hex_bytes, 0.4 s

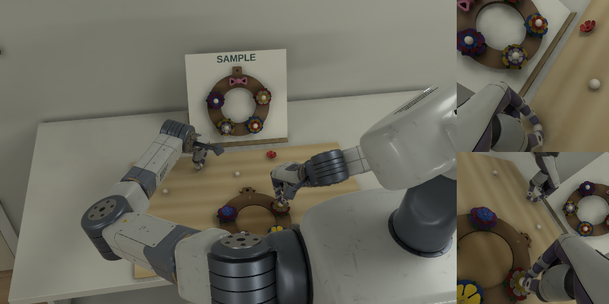R 163 939 763, 0 100 0, -64 0 77, 0, tips 15 41 125, 17 52 126, 6 43 74, -10 40 66, -22 39 60. L -53 982 923, -1 100 0, -35 0 -93, 2, tips 15 -34 124, 16 -58 125, 6 -45 66, -10 -41 59, -21 -41 54. Base. Camera 1006, 2 71 70, 100 -3 0

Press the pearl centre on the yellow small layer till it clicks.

7FD802890800800800FFF8068577ED80E7B77EE8008027C18018127D28018077D9800800800800800800FFF800800800800800800800800800800800800800800800800800800
